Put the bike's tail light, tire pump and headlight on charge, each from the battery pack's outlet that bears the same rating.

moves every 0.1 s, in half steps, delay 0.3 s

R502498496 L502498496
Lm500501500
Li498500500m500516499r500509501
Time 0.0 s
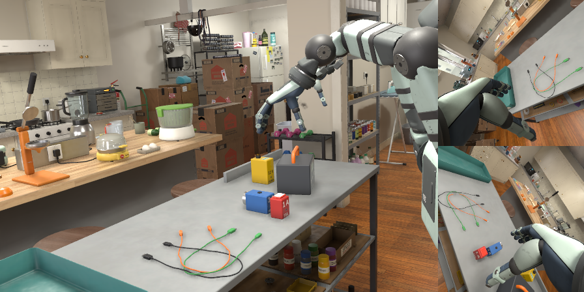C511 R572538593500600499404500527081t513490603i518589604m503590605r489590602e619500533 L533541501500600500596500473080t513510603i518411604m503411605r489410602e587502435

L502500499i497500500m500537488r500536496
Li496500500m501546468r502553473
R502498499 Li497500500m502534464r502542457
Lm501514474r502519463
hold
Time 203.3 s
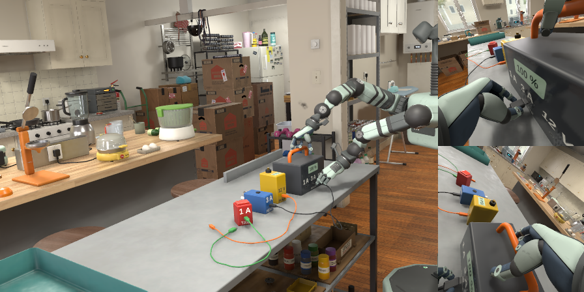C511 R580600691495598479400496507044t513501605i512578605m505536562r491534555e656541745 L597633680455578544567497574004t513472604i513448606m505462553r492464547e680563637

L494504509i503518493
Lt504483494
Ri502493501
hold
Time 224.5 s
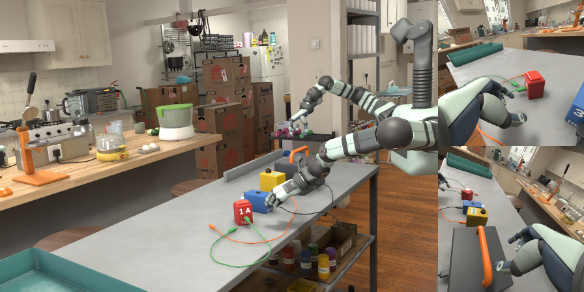C511 R577584701500593463400500499029t512511604i513568606m505537562r491534556e663552743 L529621589469577556588500548023t512485605i513436605m505463562r492466555e604555524

B534540478
B530536480
B527533483
B523529485
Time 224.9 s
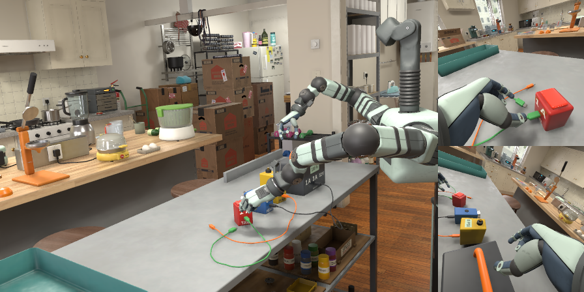C511 R565584691498593463400500507029t512511604i513568606m505537562r491534556e654552726 L509621583474577558591500541023t512485605i513436605m505463562r492466555e579555512

B520524487
B516518490
L504498502 B511514493
B507509495
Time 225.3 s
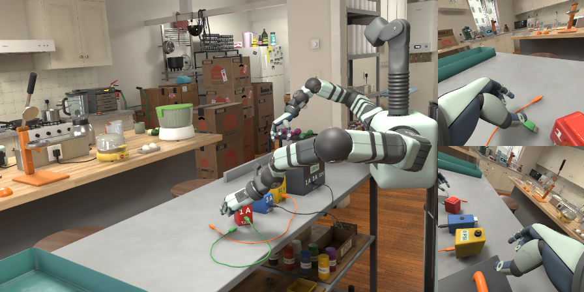C511 R558584685496593463401500511029t512511604i513568606m505537562r491534556e647552716 L497621580476577559593500537023t512485605i513436605m505463562r492466555e562555505

hold
hold
hold
hold
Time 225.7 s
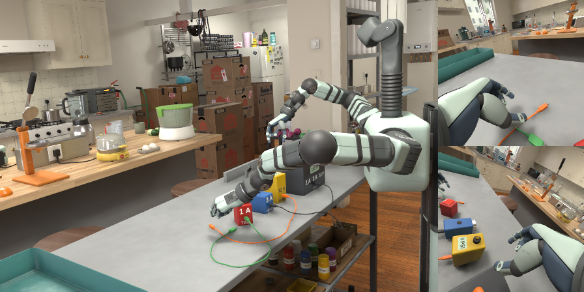C511 R554584683495593463401500513029t512511604i513568606m505537562r491534556e645552713 L492621578477577560594500535023t512485605i513436605m505463562r492466555e557555503

hold
hold
R500498497
hold
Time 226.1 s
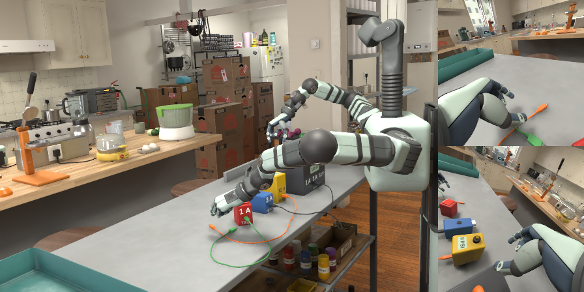C511 R555584683495593463401500513029t512511604i513568606m505537562r491534556e645552713 L492621579477577560593500536023t512485605i513436605m505463562r492466555e557555503

hold
L502498499500504500500
L500500497500510500500
L501502494500518500500
